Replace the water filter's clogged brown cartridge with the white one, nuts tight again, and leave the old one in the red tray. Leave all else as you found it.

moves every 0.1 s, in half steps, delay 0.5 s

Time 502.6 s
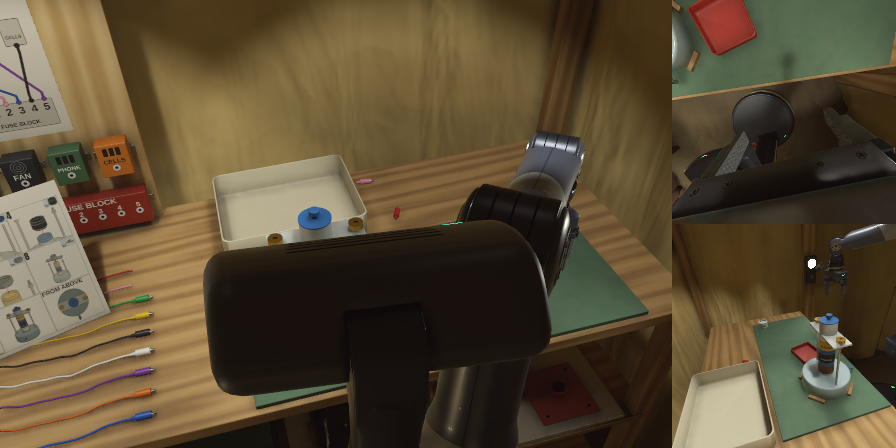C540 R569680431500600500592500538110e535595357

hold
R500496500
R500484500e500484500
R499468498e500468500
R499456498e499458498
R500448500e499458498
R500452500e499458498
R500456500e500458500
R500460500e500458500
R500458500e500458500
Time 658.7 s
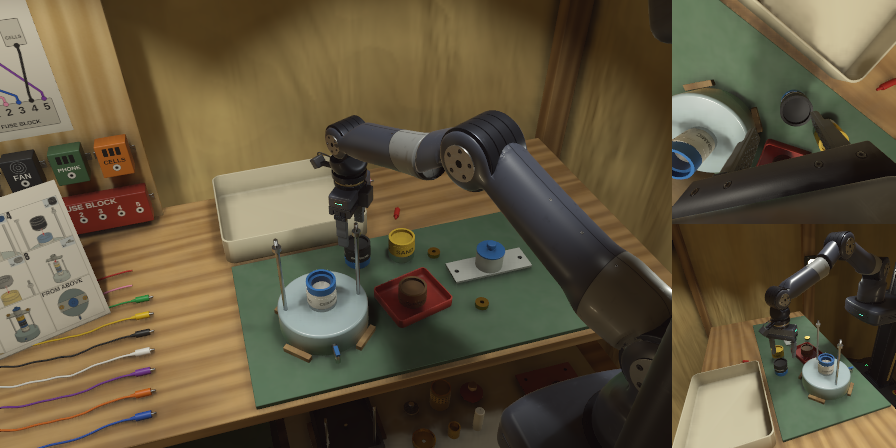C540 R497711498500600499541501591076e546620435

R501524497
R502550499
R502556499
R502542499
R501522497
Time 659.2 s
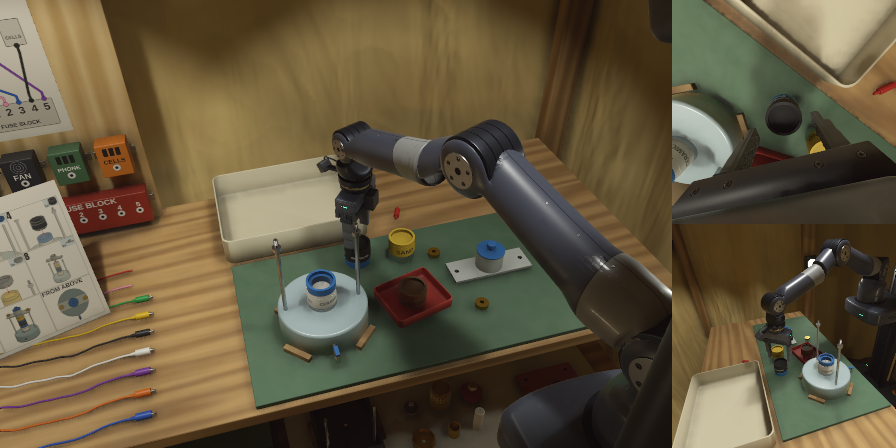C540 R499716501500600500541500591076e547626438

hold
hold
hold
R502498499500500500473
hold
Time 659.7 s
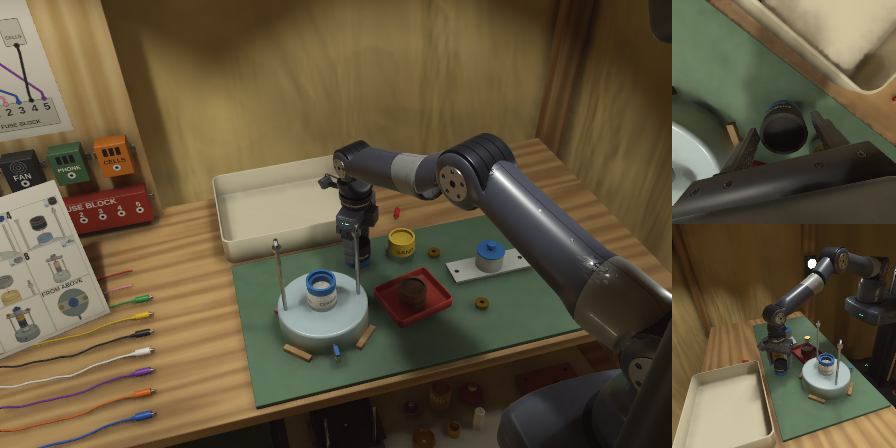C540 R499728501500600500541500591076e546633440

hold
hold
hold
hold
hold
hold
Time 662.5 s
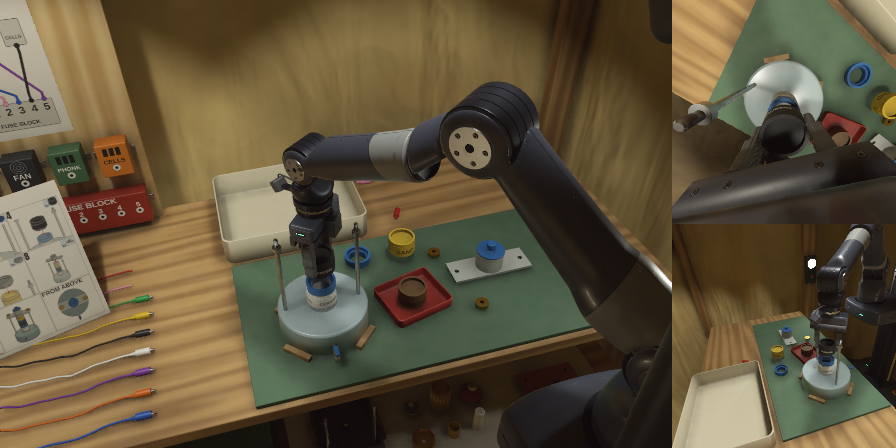C540 R481695457500600500541500591057e542598412

R501520497
R501514497
R501512497
R502506499
hold
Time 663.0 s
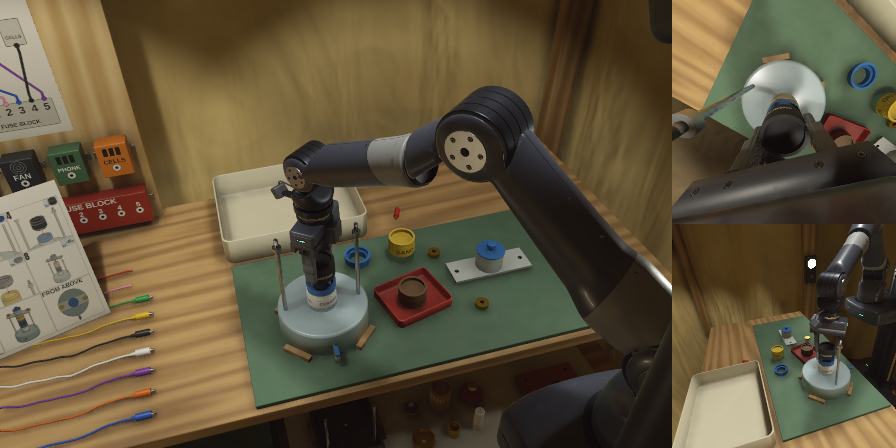C540 R481699458500600500541500591057e541600413

hold
R502500499500500500518
hold
hold
hold
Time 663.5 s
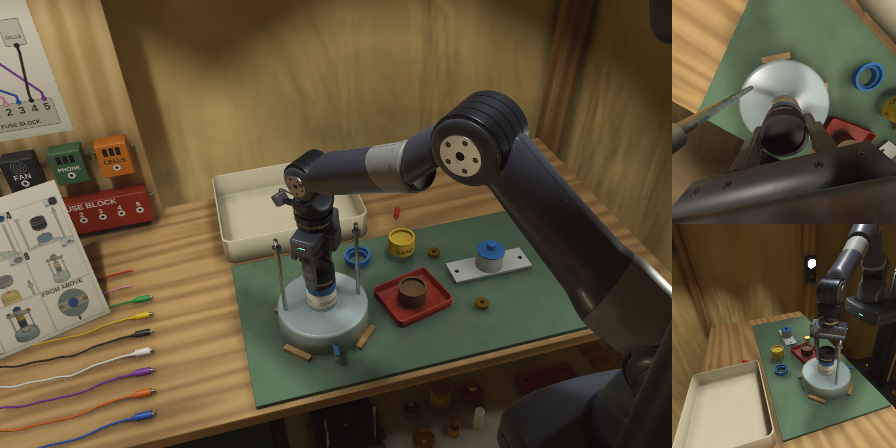C540 R480703457500600500541500591057e540601414

R504498499
hold
hold
hold
R502476499
R503452503
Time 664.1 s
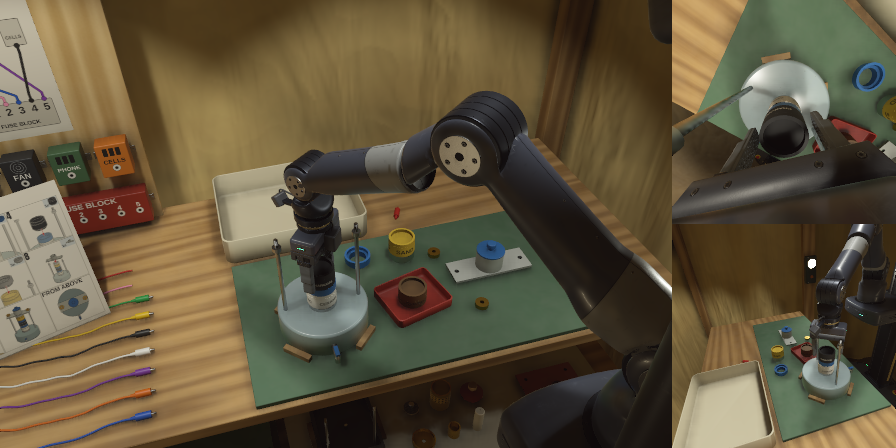C540 R480704458500600500541500591075e540602414

R510434518
R518432536
R528458558
R536494577
R538524582
R535542581
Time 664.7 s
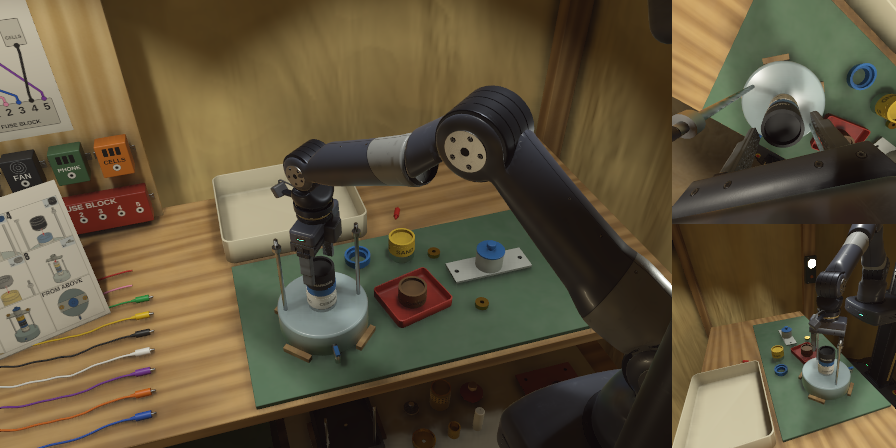C540 R481697458500600500540500591075e541600413

R533552575
R534556571
R533562567
R529568562
R524574553
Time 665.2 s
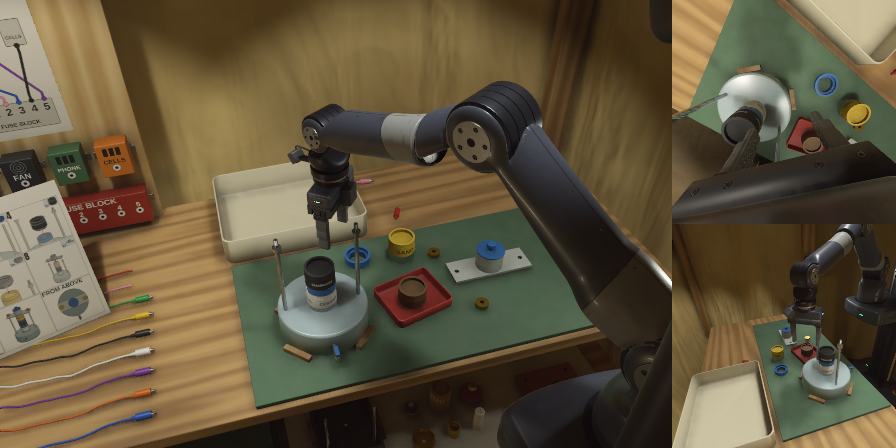C540 R489693477500600500541500591075e545602421

R520576542
R513566525
R507548508
R504526501
hold
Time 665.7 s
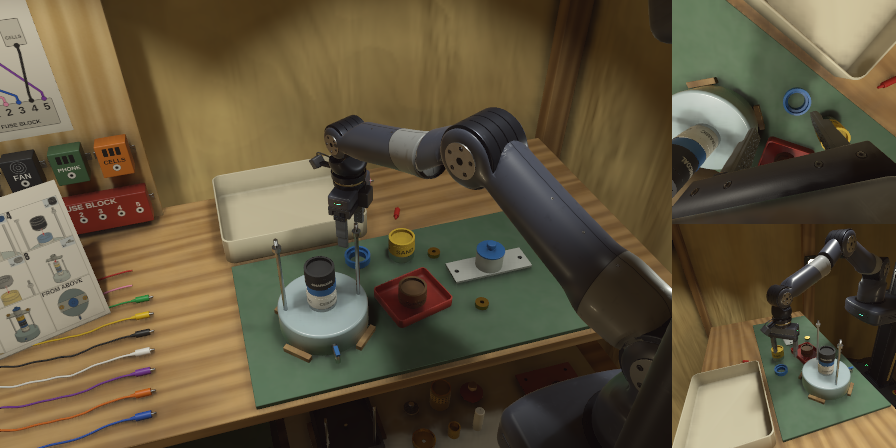C540 R496711496500600499540501591075e546619434

R502498499
hold
R502500499
R502518499
R502536499
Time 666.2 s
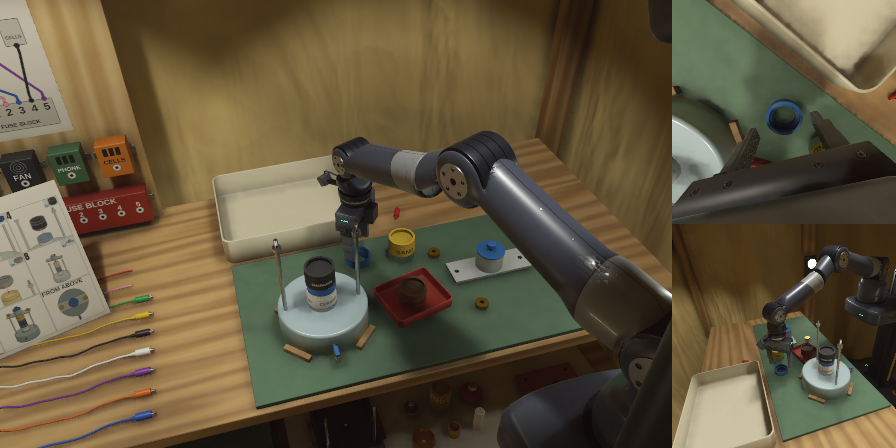C540 R499725501500600500540500591075e546631439

R502540499
R501532497
R501518497
hold
hold
hold
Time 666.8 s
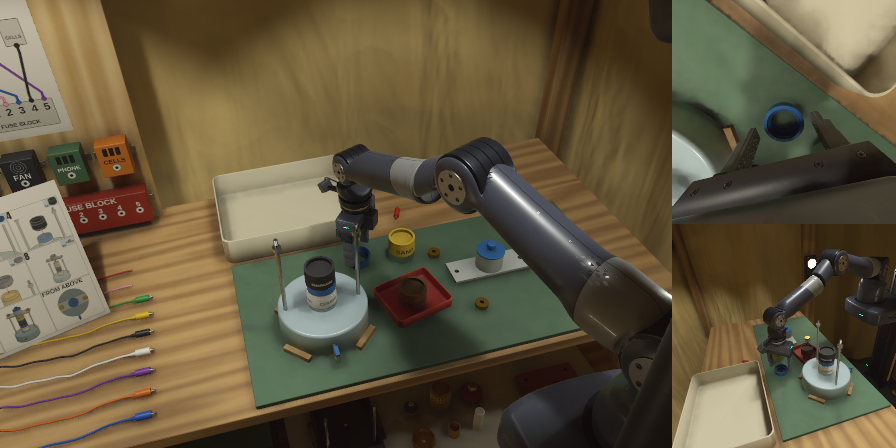C540 R499730501500600500541500591075e546635440

R502498499500500500474
hold
hold
hold
hold
hold
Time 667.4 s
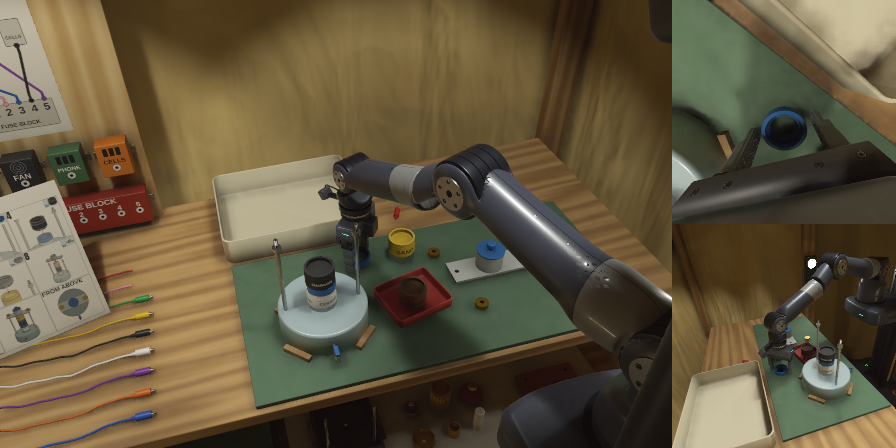C540 R498734501500600500541500591075e545638441

R504496499501500502491
hold
R502498499
hold
hold
hold
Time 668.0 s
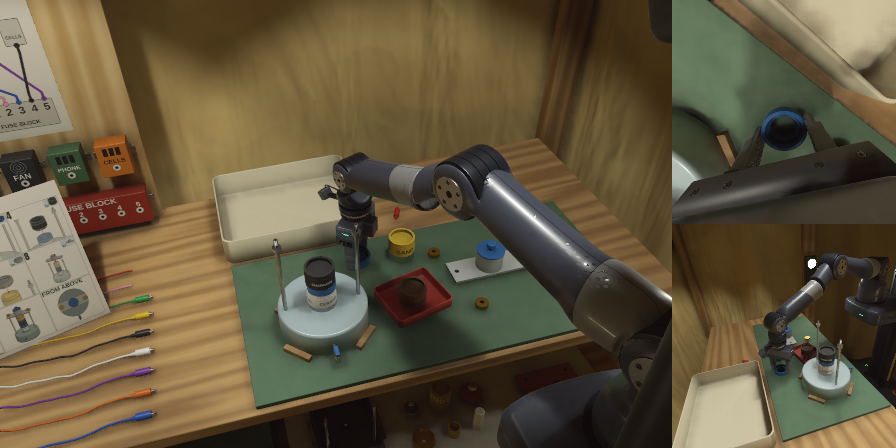C540 R498734501500600500541500591057e545638441

hold
R501480497
R501460496
R496438489
R491424478
R487416466
R482414458
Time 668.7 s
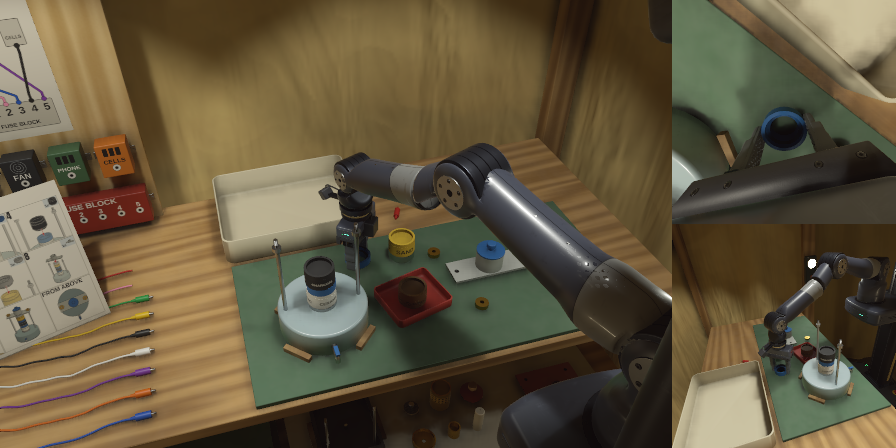C540 R499734501500600500541500591057e546637441

R478416452
R477420449
R474424441
R472432433
R471444425
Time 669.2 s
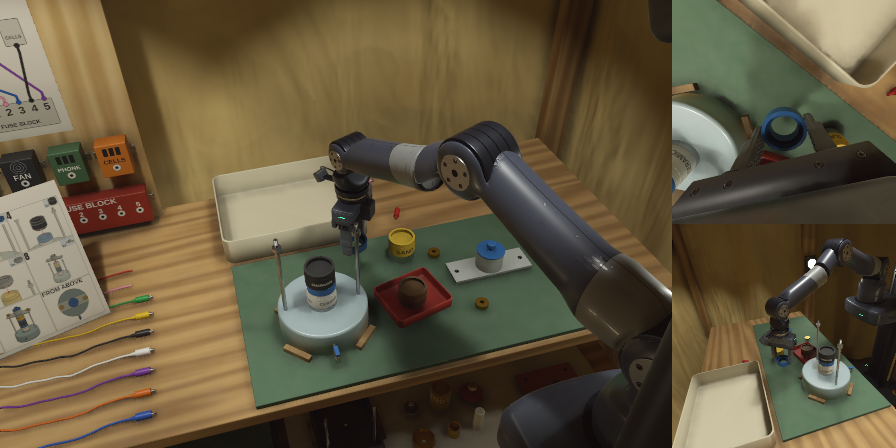C540 R496717497499600500541500591057e546624436

R471454419
R473466416
R475476418
R480486433
R488494451
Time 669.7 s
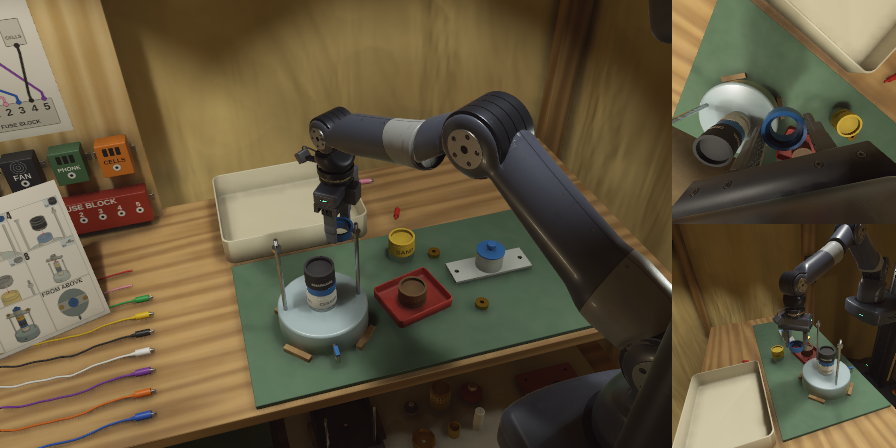C540 R489696482500600500541500591057e545607425

R496498476
R499498492500500500500
R502498499
hold
R502502499
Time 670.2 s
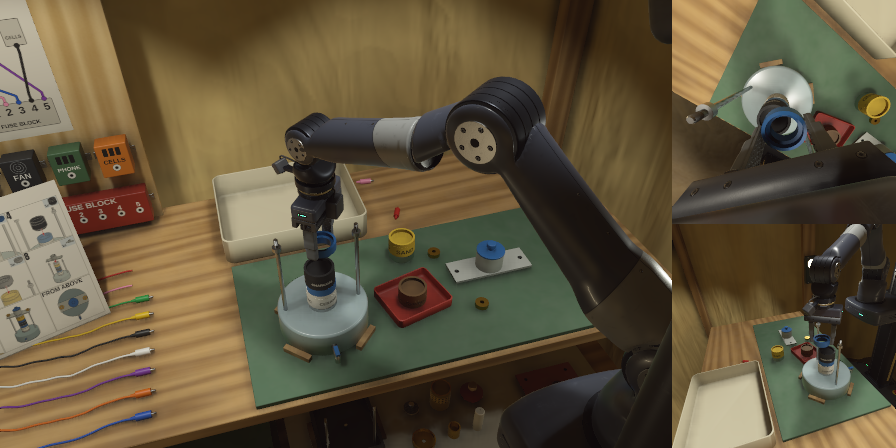C540 R481688461500600500541500591057e544596413

R502516499
R502530499
R502530499
R502520499
R504516499
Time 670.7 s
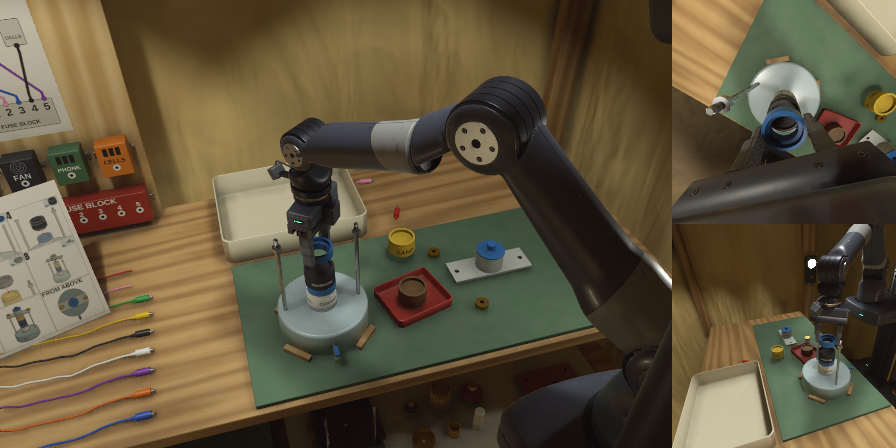C540 R480688458500600500541500591057e543595411

R504514499
hold
R502500499
hold
hold
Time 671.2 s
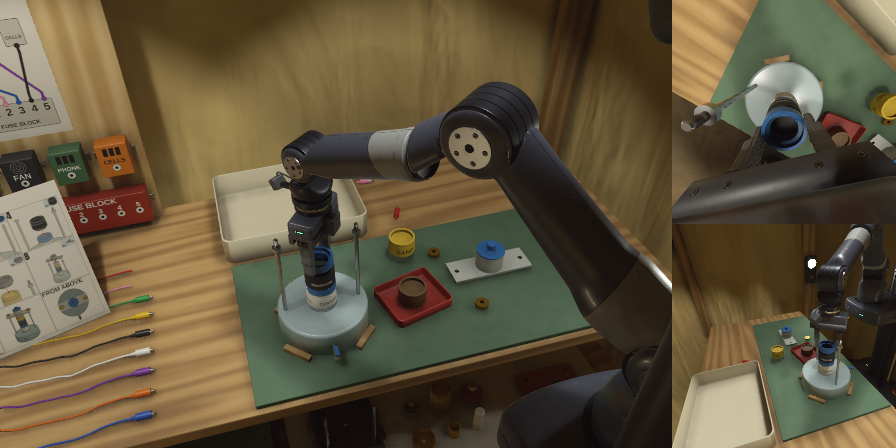C540 R480695458500600500541500591057e542598412

R502500499500500500519
hold
hold
hold
hold
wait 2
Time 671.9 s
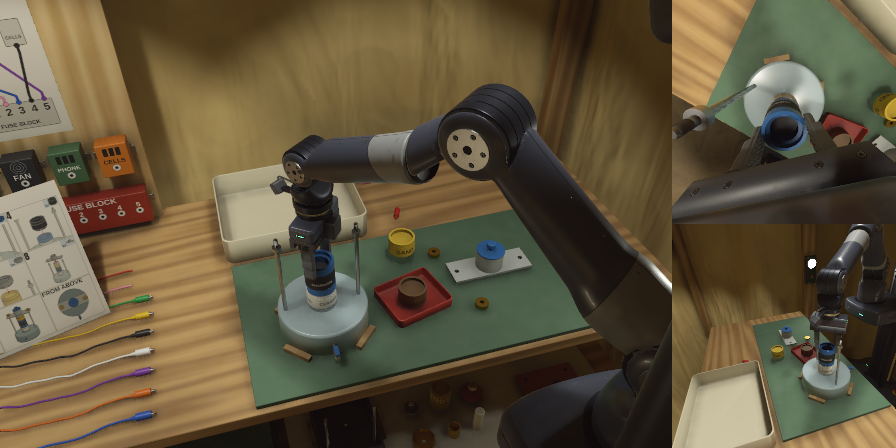C540 R480697458500600500541500591057e541599413

hold
R503476501
R506454511
R518448541
R527460569
R539484586
R549510585
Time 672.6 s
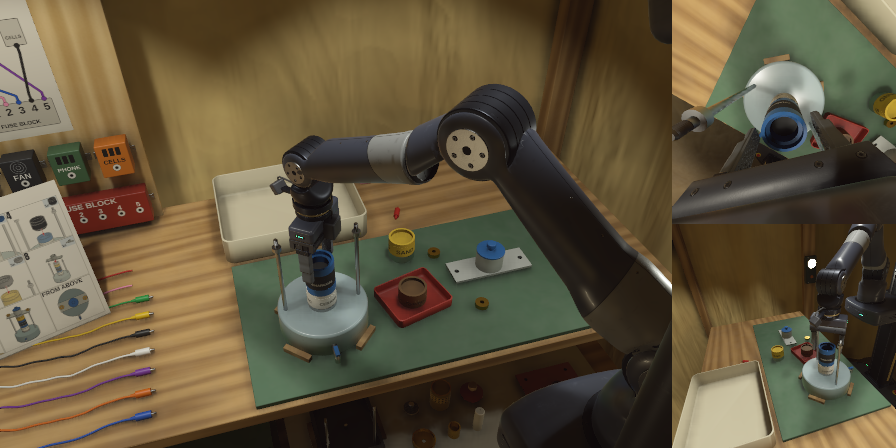C540 R480696458500600500541500591076e541599413

R559528577
R567538569
R573542562
R576546557
R574548553
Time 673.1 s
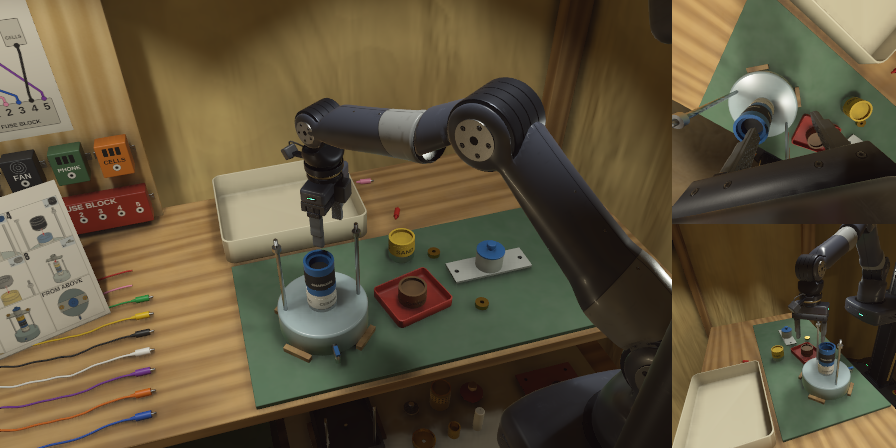C540 R487688474500600500541500591076e545599418

R576552551
R574552547
R569554545
R554548535
R535540522
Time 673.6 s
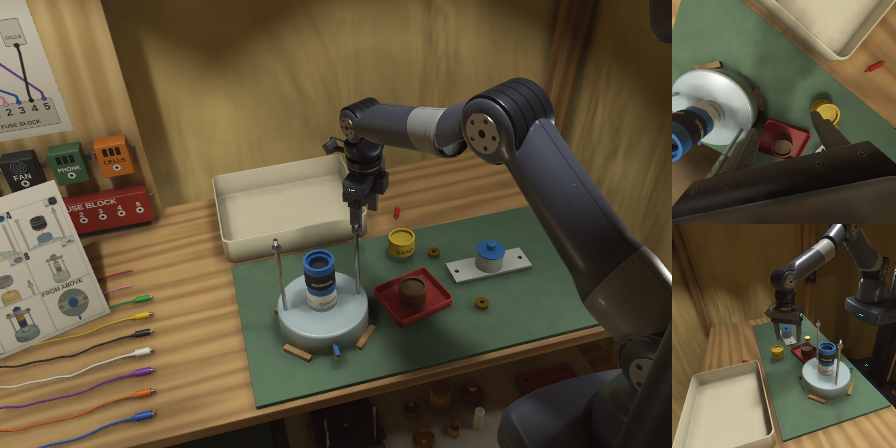C540 R505699492500600500541500591076e552605430

R518522509
hold
hold
hold
hold
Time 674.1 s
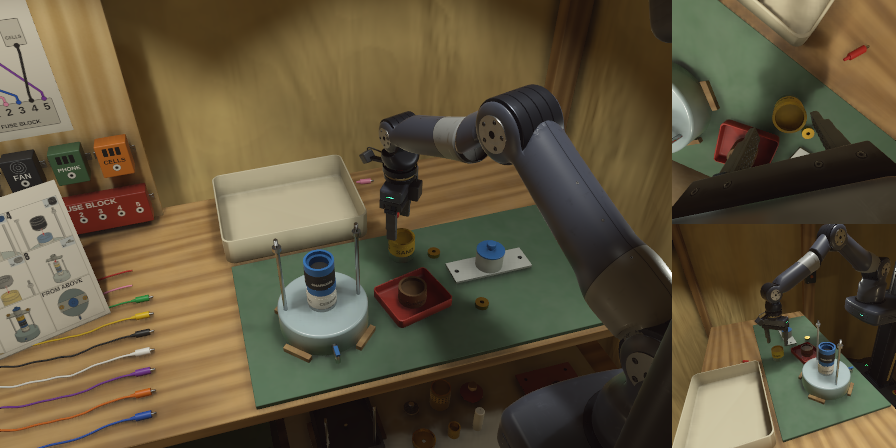C540 R521713504500600500541501591076e559613439

R502524499
R502550499
R501554497
R501542497
R501522497
hold
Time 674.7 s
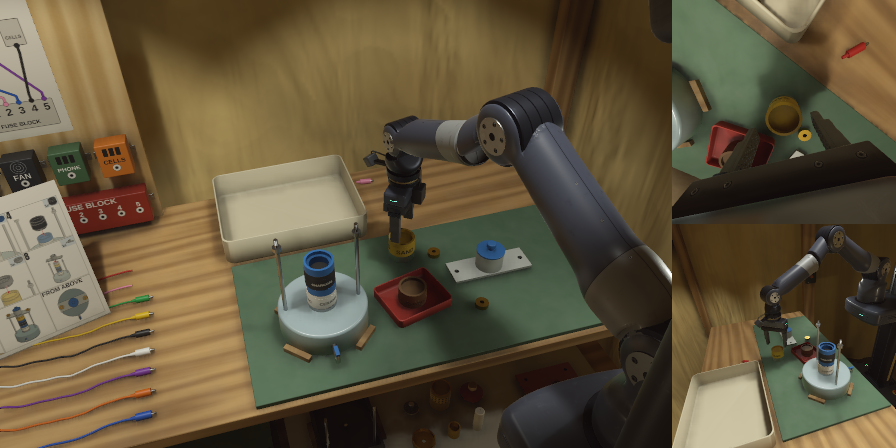C540 R523716505500600500541500591076e560615441

R502498499
hold
R504498499502500499473
hold
hold
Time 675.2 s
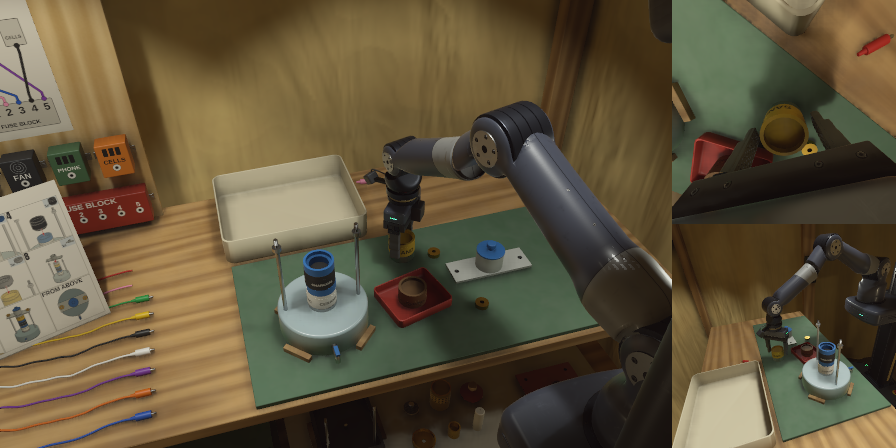C540 R523727505500600500541500591076e558621443

hold
hold
hold
hold
hold
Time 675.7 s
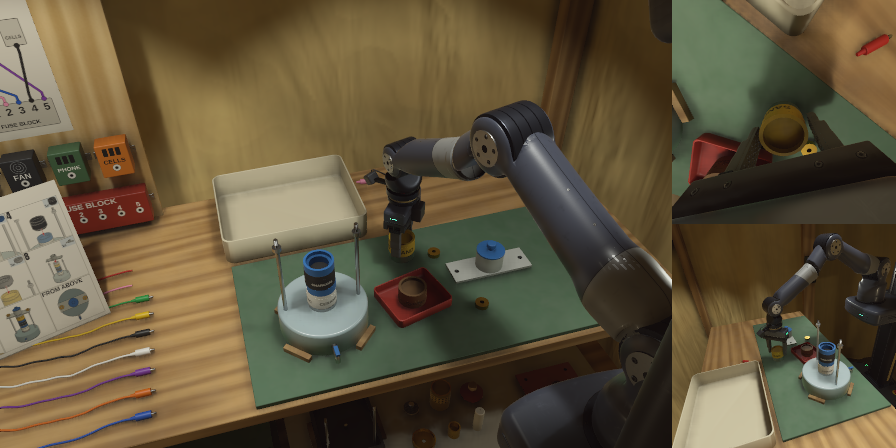C540 R523727505500600501541499591061e558621443

R496478495
R491456490
R472436478
R453426465
R441422456
R436422454
R436424452
R438426451
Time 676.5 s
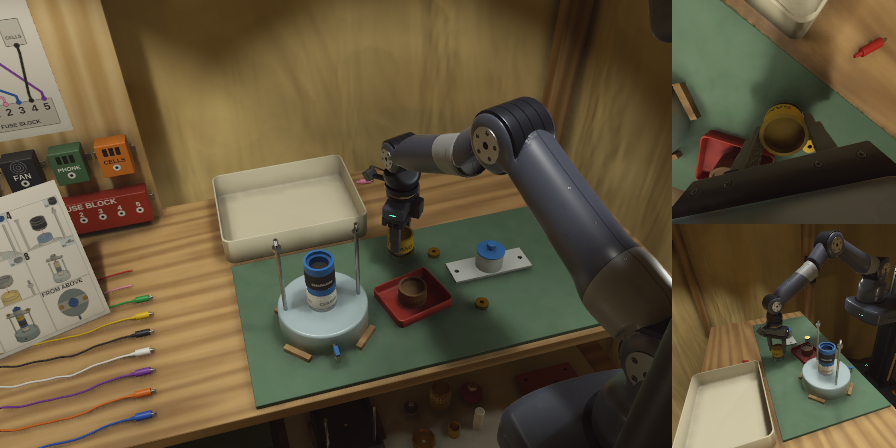C540 R523725504500600501541499591057e558618442

R438430445
R438434438
R440440431
R443448422
R448460414
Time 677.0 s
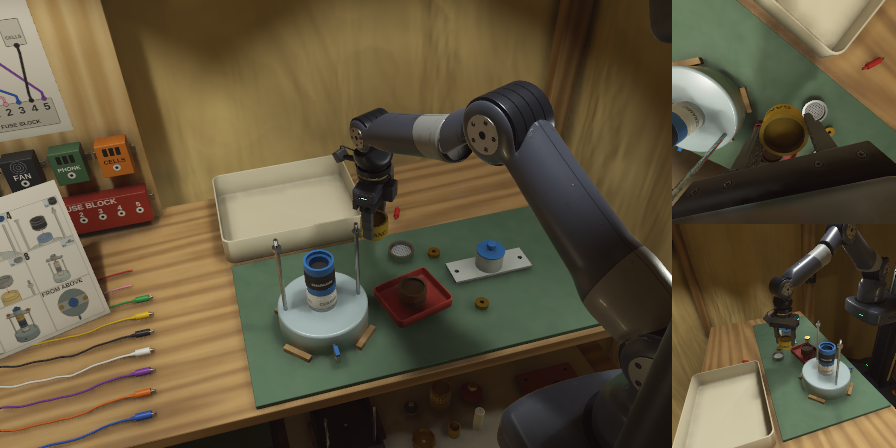C540 R506703493500600501541499591057e553607431

R456470411
R469482426
R479490444498500501500
R493496471
R499498490
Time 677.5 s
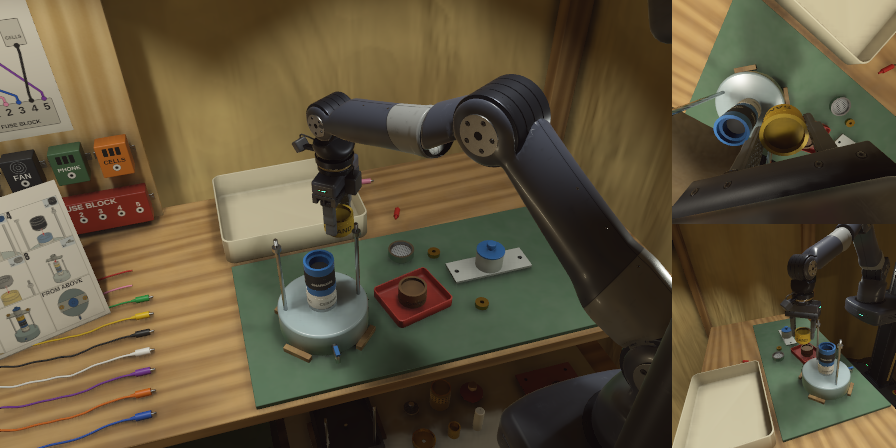C540 R489686475500600501541499591057e547599419

hold
hold
R504516499
R504532499
R504530499
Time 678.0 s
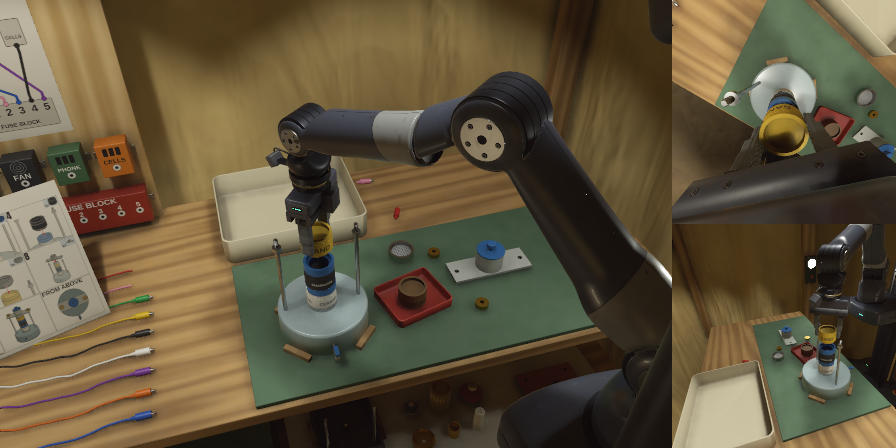C540 R481682458500600501541499591057e545593410

R502518499
R502514499
R504514499
hold
hold
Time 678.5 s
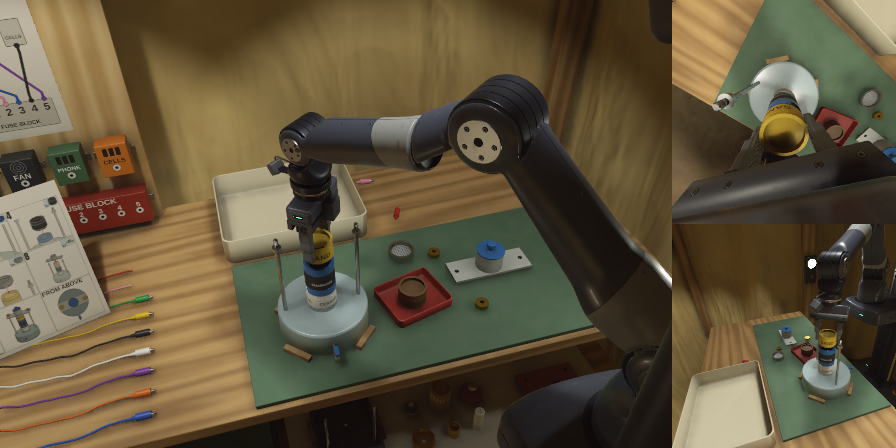C540 R481687457501600500541500591057e544595411

R501500497
hold
R501500497500500500518
hold
hold
hold
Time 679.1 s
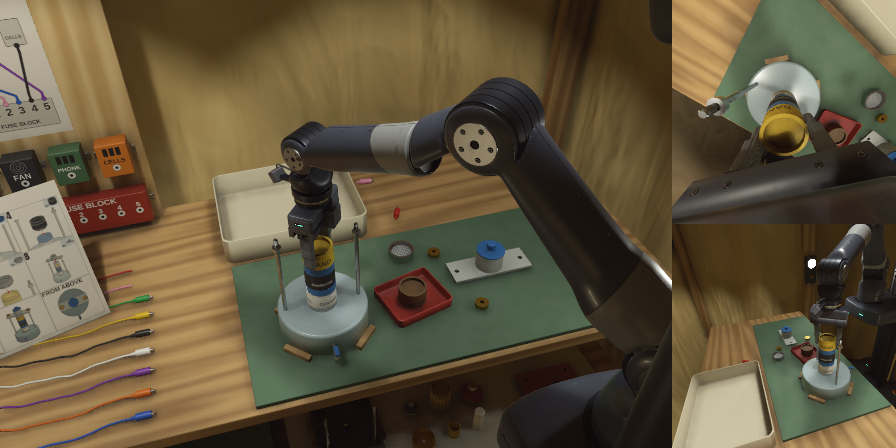C540 R481690458500600501541499591057e543596411

hold
R504498499
hold
hold
hold
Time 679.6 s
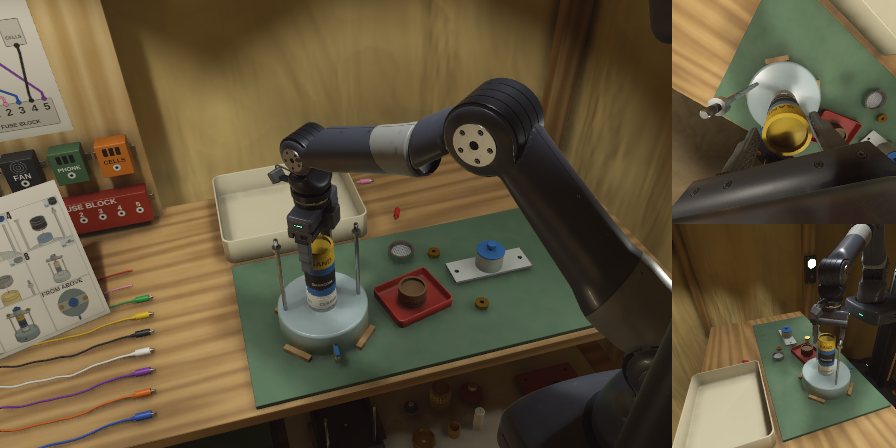C540 R481690457501600501541499591075e543596411

R502476499
R503452503
R508430518
R514424537
R524448561
R533482580
R543518580
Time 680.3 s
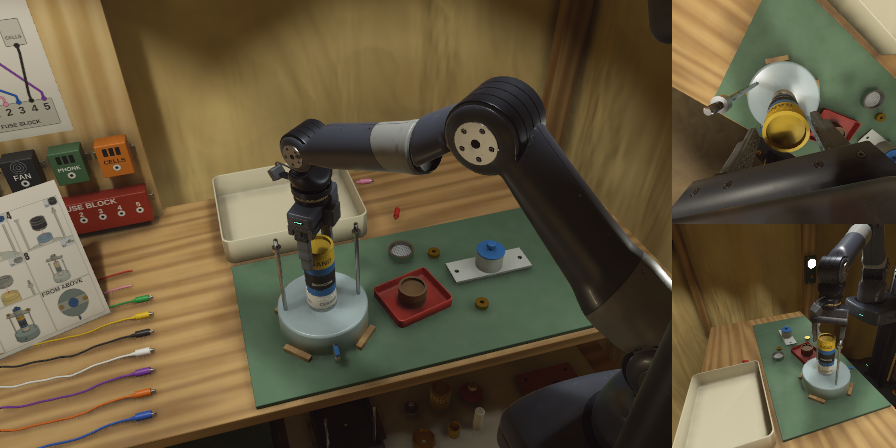C540 R481689457501600500541499591075e543595411

R551540572
R556554562
R557560553501500502500
R557564546
R558568542
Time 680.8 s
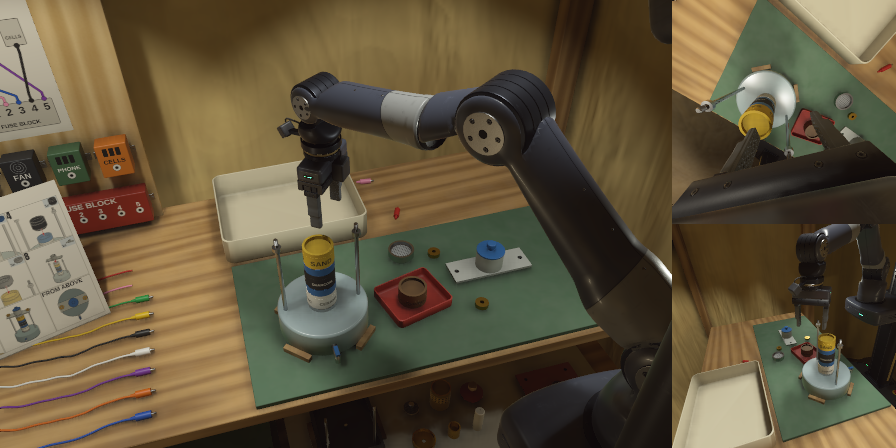C540 R486675473500600500541500591075e547596416

R557570540
R559570538
R559570538
R556570536
R556572534
